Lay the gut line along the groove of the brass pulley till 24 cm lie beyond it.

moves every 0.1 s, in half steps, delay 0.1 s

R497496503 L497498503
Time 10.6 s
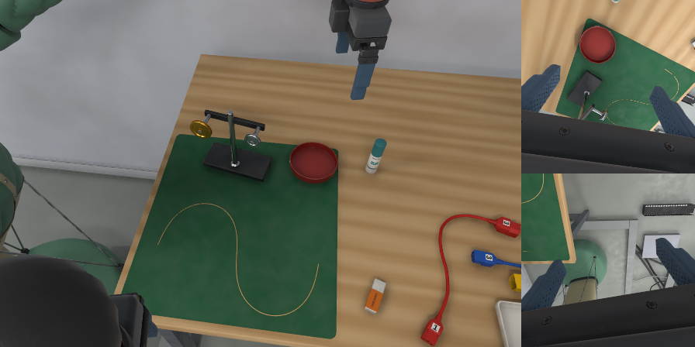C553 R471603260500600500508500400110e367540187 L536604380500600500508500400110e443566466

R497496503 Le503492485
Le494466477
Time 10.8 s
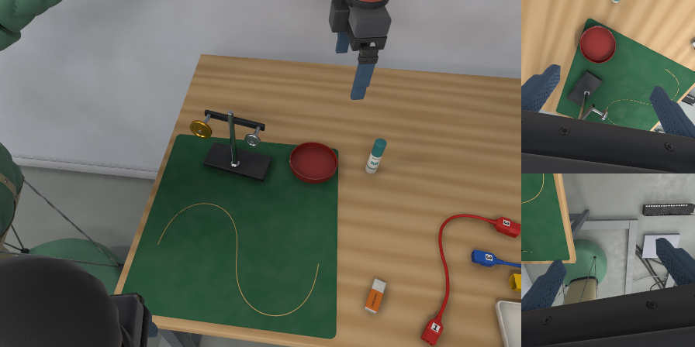C553 R471603260500600500508500400110e367540187 L536604380500600500508500400110e443566466

Le486446470
Le483442467
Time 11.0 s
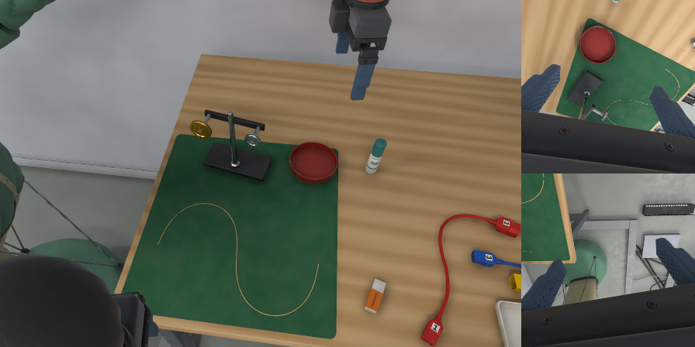C553 R471603260500600500508500400110e367540187 L536604380500600500508500400110e442562465

Le484444464
Le484446459
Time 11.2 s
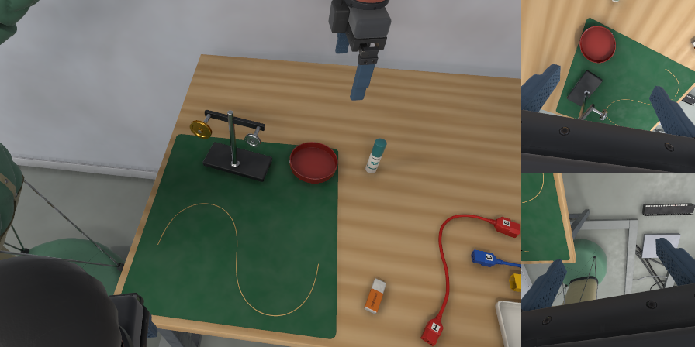C553 R471603260500600500508500400110e367540187 L536604380500600500508500400110e439555463

Le484450456
Le485452453
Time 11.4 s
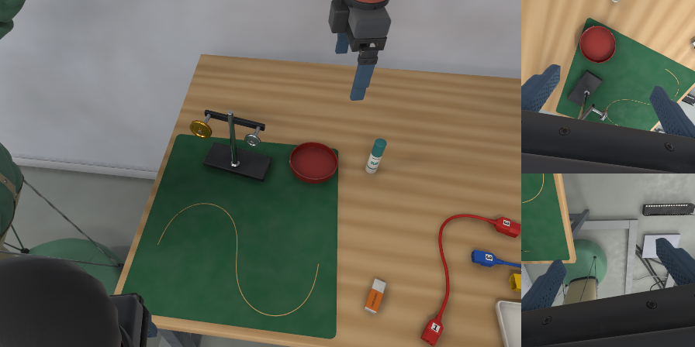C553 R471603260500600500508500400110e367540187 L536604380500600500508500400110e436548460

Le485452447
Le488458448
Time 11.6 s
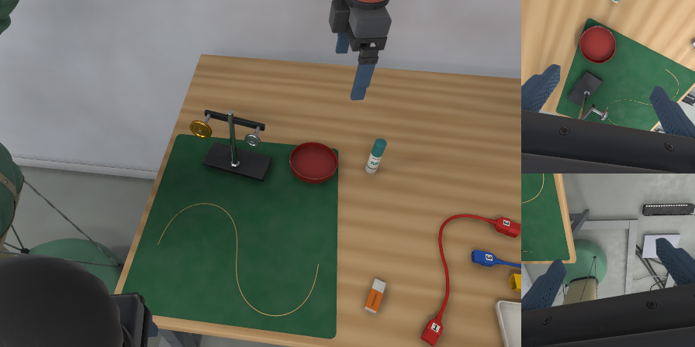C553 R471603260500600500508500400110e367540187 L536604380500600500508500400110e434542456

hold
hold
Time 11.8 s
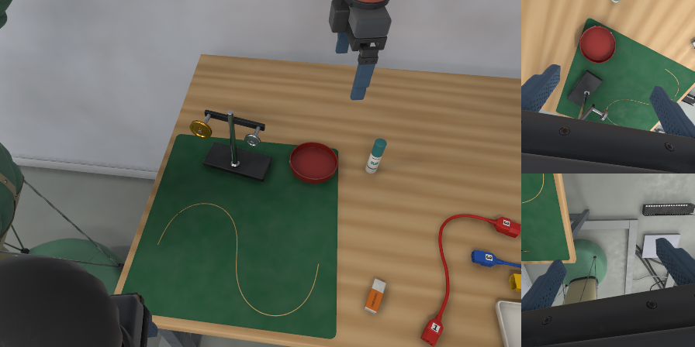C553 R471603260500600500508500400110e367540187 L536604380500600500508500400110e431537452

L498498504
hold
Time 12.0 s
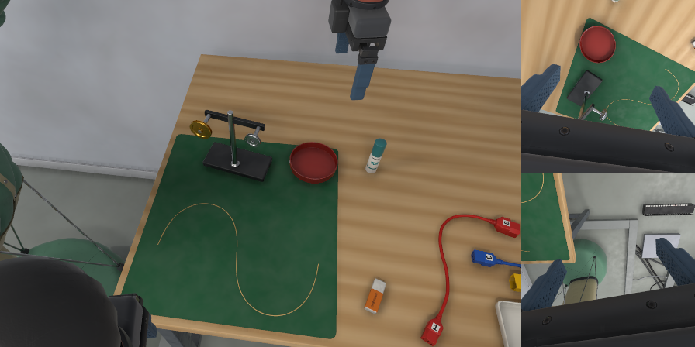C553 R471603260500600500508500400110e367539187 L536604380500600500508500400110e430536451

hold
L490500490500506500487
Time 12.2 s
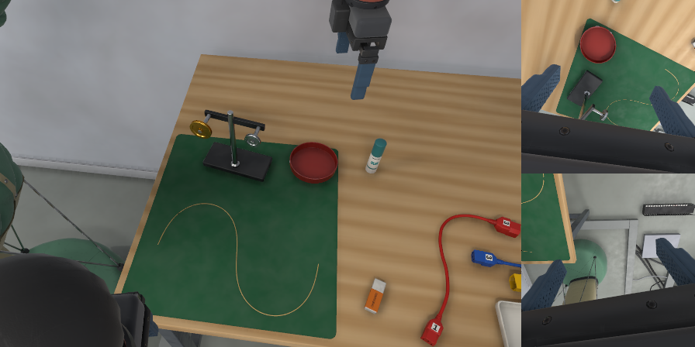C553 R471603260500600500508500400110e367539188 L536604380500600500508500400110e430536451

L482504481500512500474e517522496
L469512463500522500500e526538507
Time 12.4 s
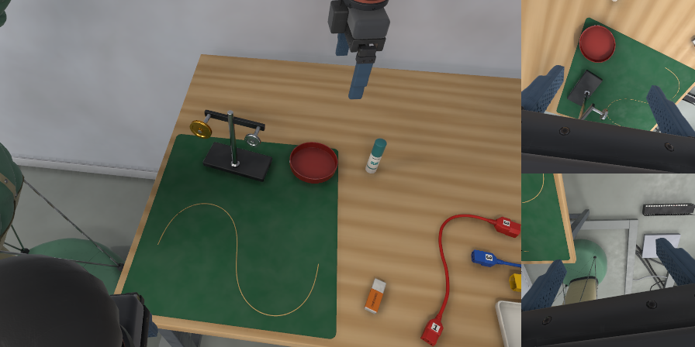C553 R471603260500600500508500400110e367540187 L535604379500600500505500400091e430536451

L458518449500532500487e529542507
L443528428500544500500e526532494
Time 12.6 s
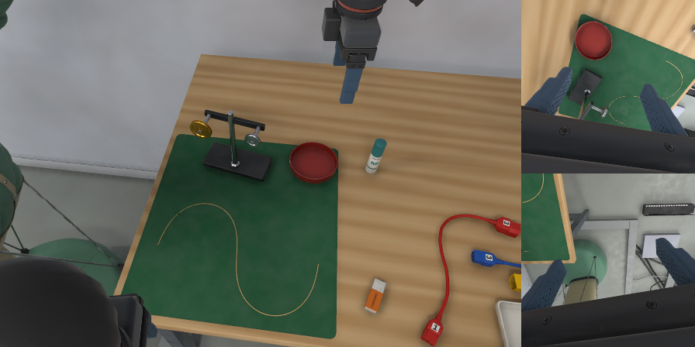C553 R471603260500600500508500400110e367540187 L532606374500600500497500400074e431538453

L433530413499552498487e522520479
L424534402500558500500e524518470
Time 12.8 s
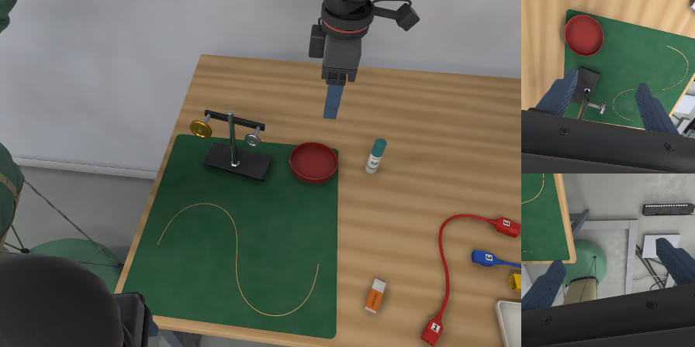C553 R471603261500600500508500400110e367540187 L526609366500600500480500402061e433540454

L422534399500560500488e526520463
L423534400498560501500e528522459
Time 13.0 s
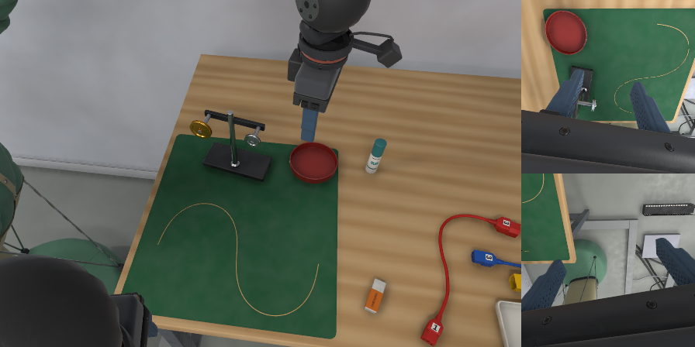C553 R471603260500600500508500400110e367540187 L518613356500600501460501408048e434541451

L422538399498562501487e530524455
L424536402498560501500e532526450
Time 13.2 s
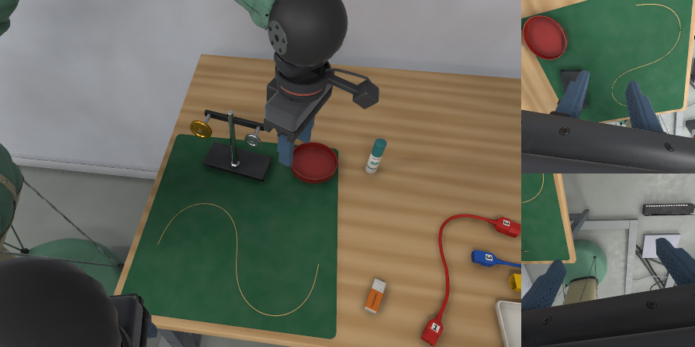C553 R471603260500600500508500400110e367540187 L510617345500600501441501419036e436542448

L422538399500560500497e534530444
L425540403500556500500e534532441
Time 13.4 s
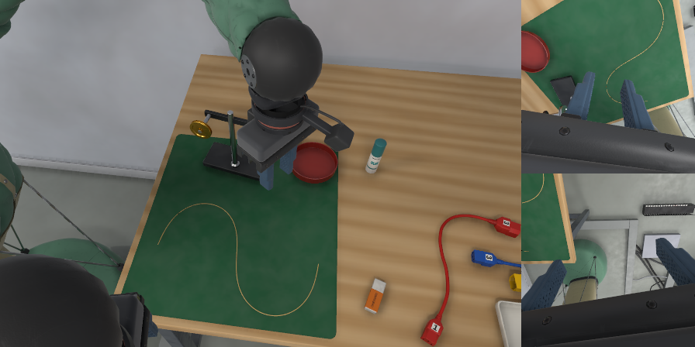C553 R471603260500600500508500400110e367539188 L503621335500600500425500434030e438543444

L429546411498554501500e534536441
L444556429498544501500e533540449
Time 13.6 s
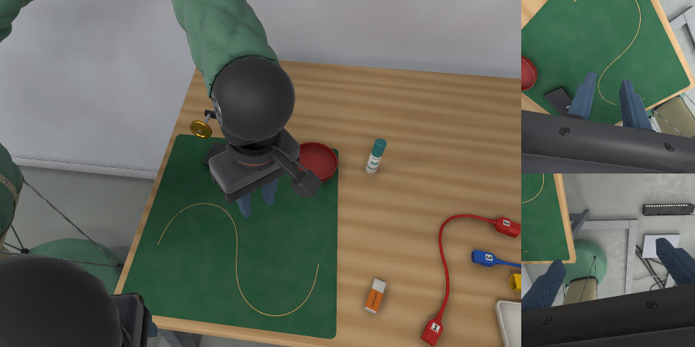C553 R471603260500600500508500400110e367539188 L496625325500600501413501450030e441545438

L455570446498534501500e533544455
L473582468499520498500e533548465
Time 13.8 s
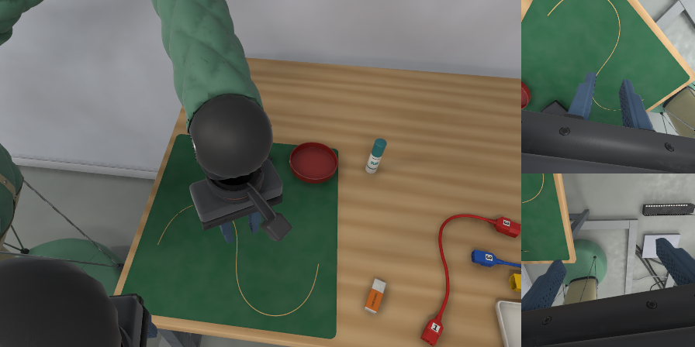C553 R471603260500600500508500400110e367539188 L490632317500600500407500464030e444548434

L483592483499512498500e532552473
L492598494e532556476
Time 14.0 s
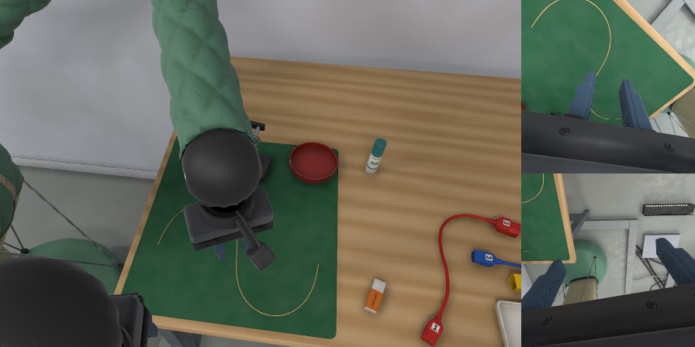C553 R471603260500600500508500400110e367539188 L488641314500600500405501470030e446552431

L496598498e529556479
L498586501e526552481
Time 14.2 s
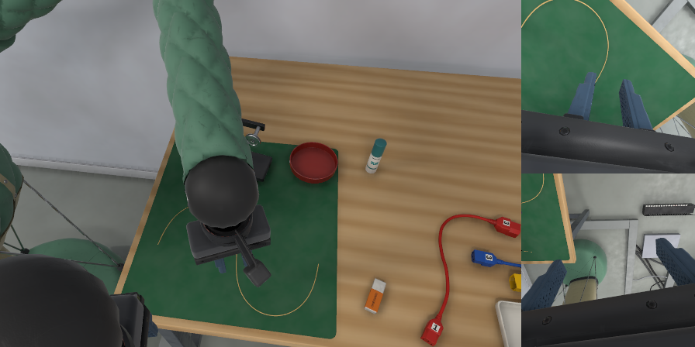C553 R471603260500600500508500400110e367539188 L487652314500600500404500471030e449556429

L498568501e523544484
L497546503e517534486
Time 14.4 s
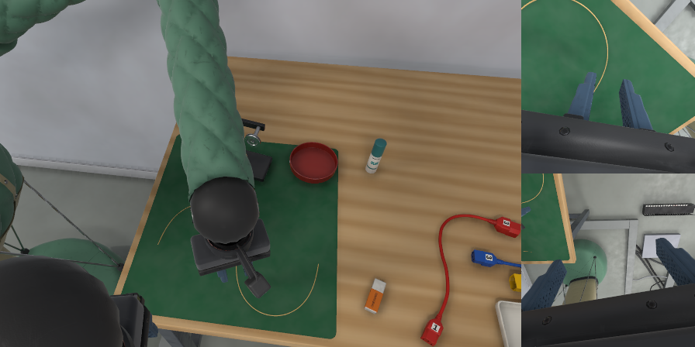C553 R471603260500600500508500400110e367539188 L488661313500600500404500471030e451561428

L497526503e512526490
L498512504e508518491
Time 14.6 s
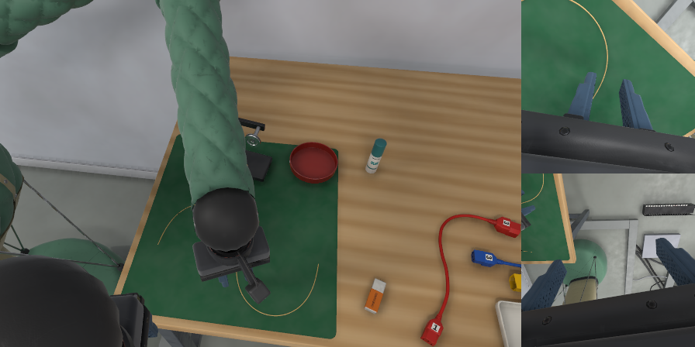C553 R471603260500600500508500400110e367539188 L487665313500600500404500471030e453563427

hold
hold
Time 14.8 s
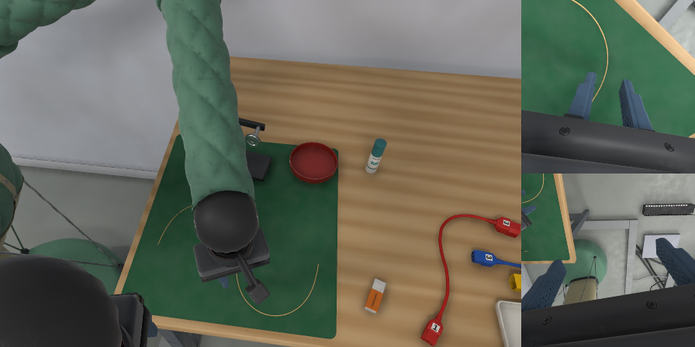C553 R471603260500600500508500400110e367539188 L487666314500600500404500471030e453564427

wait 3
L497494503
hold
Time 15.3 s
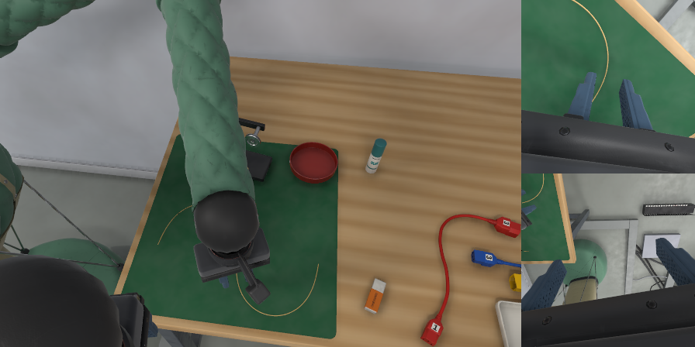C553 R471603260500600500508500400110e367539188 L487666314500600500404500471030e453564427

L497494503
hold
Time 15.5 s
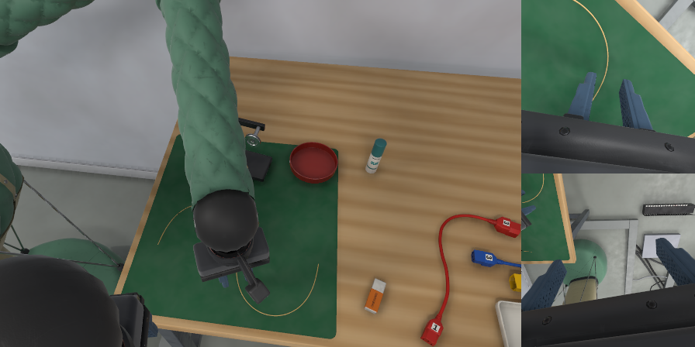C553 R471603260500600500508500400110e367539188 L487666314500600500404500471030e453564427

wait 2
L498502501
L498506501500500500497
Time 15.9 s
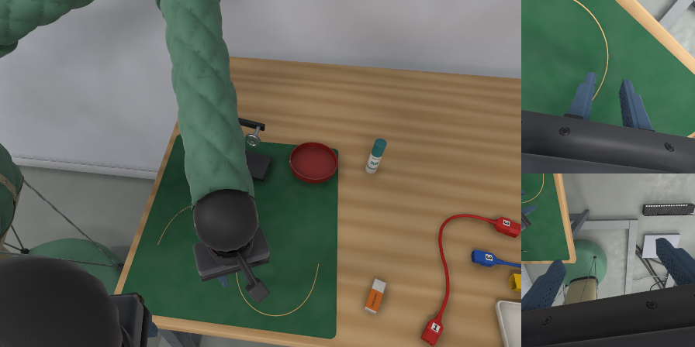C553 R471603260500600500508500400110e367539188 L487666314500600500404500471030e453564427

L498508501
L500508503
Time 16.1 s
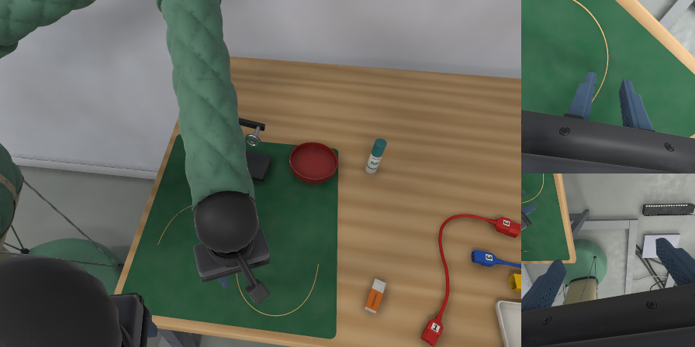C553 R471603260500600500508500400110e367539188 L487667314500600500404500471030e453564427

L500508503
L500508503500500500497
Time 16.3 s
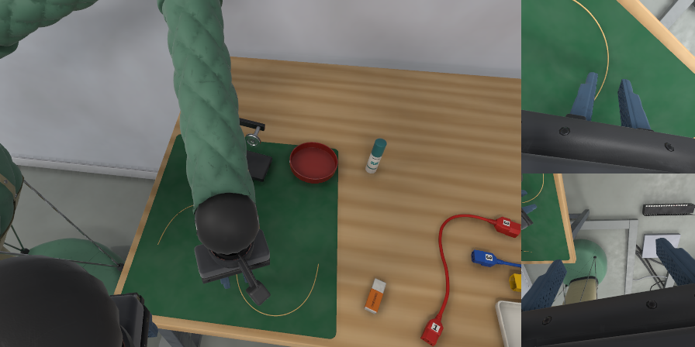C553 R471603260500600500508500400110e367539188 L488668314500600500404500471027e453565427

L498508501
L498508501500498500500
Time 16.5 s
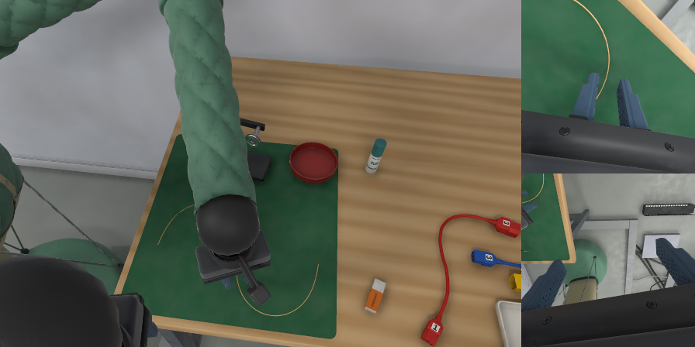C553 R471603260500600500508500400110e367539188 L488669314500600500404500471024e454566427

L498508501
L500508503
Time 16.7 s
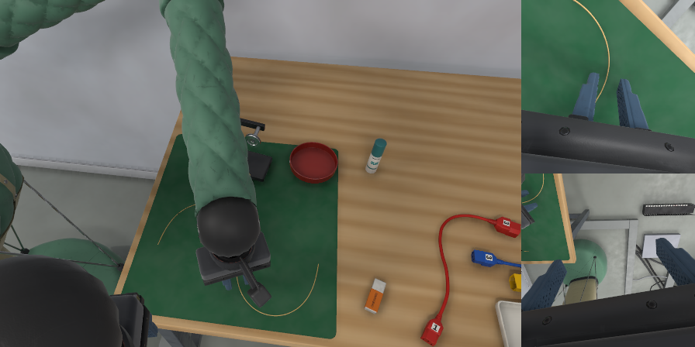C553 R471603260500600500508500400110e367539188 L488670314500600500405500470024e454567426

L500508503
L500508503500500500497
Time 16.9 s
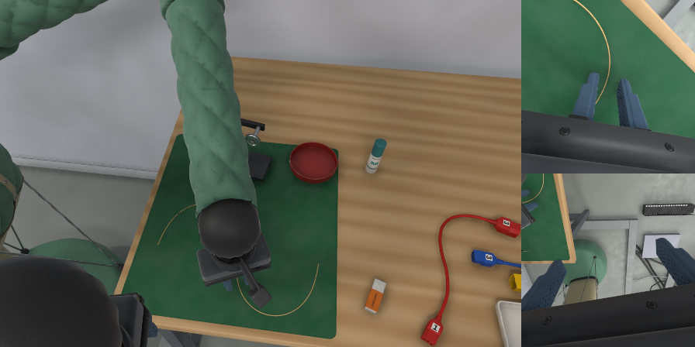C553 R471603260500600500508500400110e367539188 L488671314500600500405500470024e454567426

L497508503500500500497
L497508503
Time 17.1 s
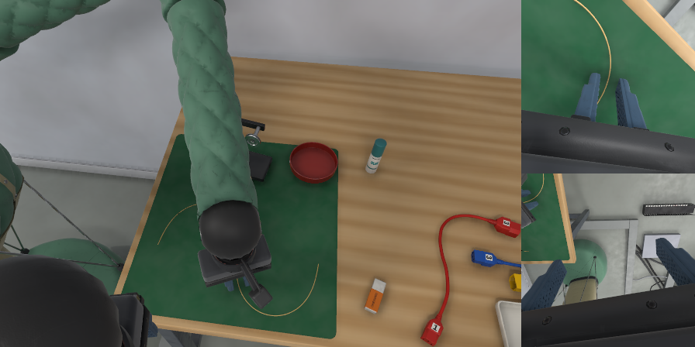C553 R471603260500600500508500400110e367539188 L488673314500600500405500470021e454568426

L498508501e505512488
L498508501
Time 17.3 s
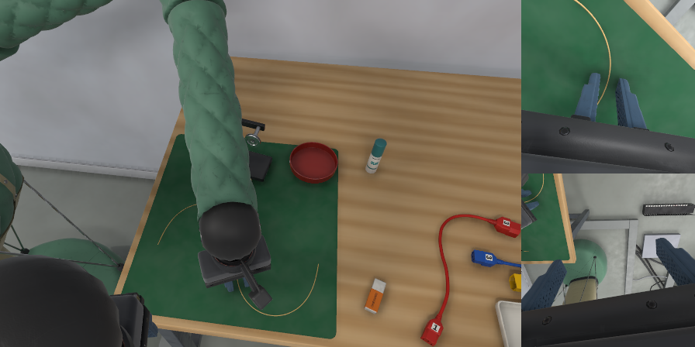C553 R471603260500600500508500400110e367539188 L488674314500600500405500470021e455569426

L498508501
L498508501
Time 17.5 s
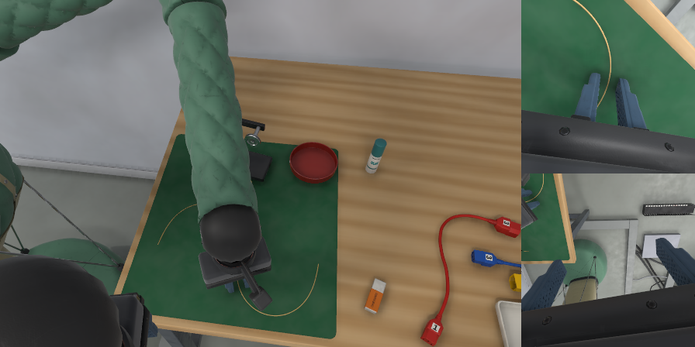C553 R471603260500600500508500400110e367539188 L488675314500600500405500470021e455569426

L498498501
hold
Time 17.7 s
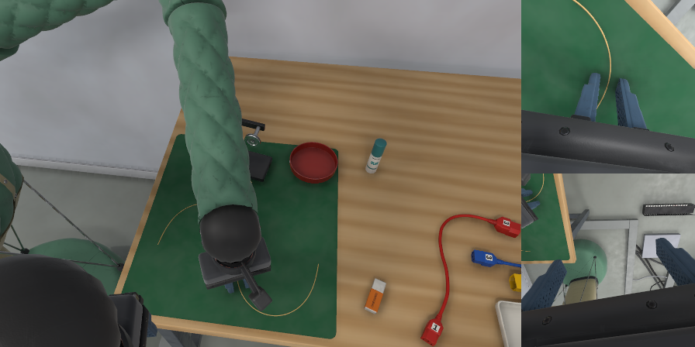C553 R471603260500600500508500400110e367539188 L488675314500600500405500470021e455569426

hold
hold
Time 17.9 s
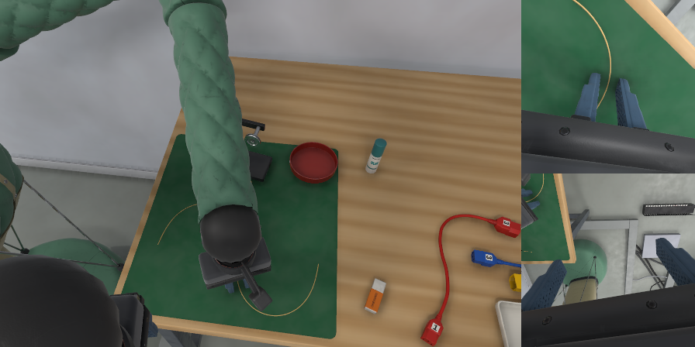C553 R471603260500600500508500400110e367539188 L488675314500600500405500470021e455569426

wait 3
L498498501499500498479
hold
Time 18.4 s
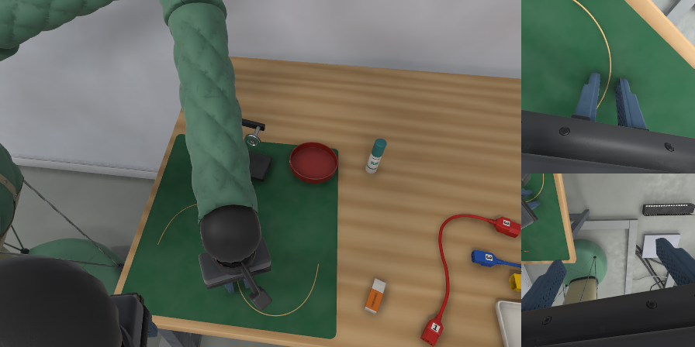C553 R471603260500600500508500400110e367539188 L488675314500600500405500470021e455569426

hold
hold
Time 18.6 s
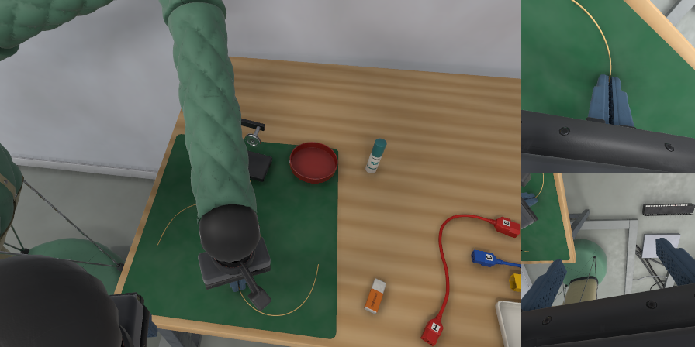C553 R471603260500600500508500400110e367539188 L488675314501600500405500470000e455569426

hold
hold
L495490504500498500500
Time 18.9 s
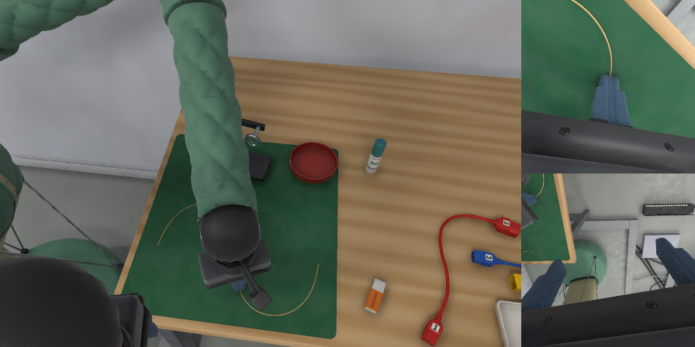C553 R471603260500600500508500400110e367539188 L488675314500600500405500470000e455569426

L495478507500494500500
L493458511500490500500
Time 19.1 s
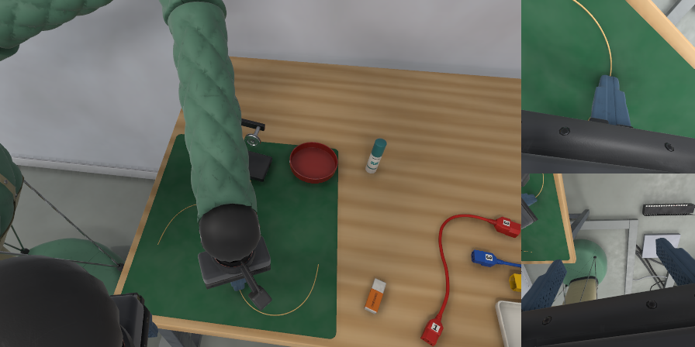C553 R471603260500600500508500400110e367539188 L488674314500600500405500469000e455569426

L490442516500486500500e489476512
L486426527500478500500e481460521
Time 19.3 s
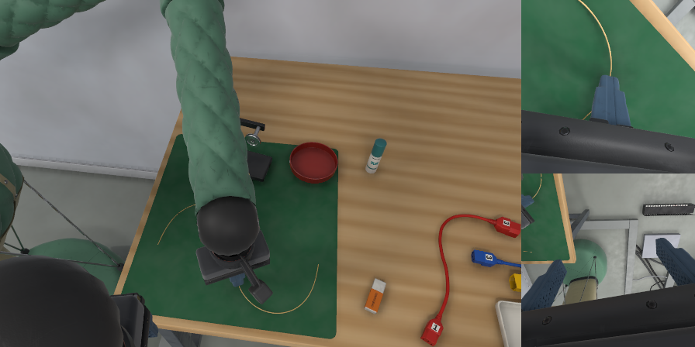C553 R471603260500600500508500400110e367539188 L487670315500600500406500465000e454567427

L482414538500472500500e474452532
L476412553500466500500e467448545
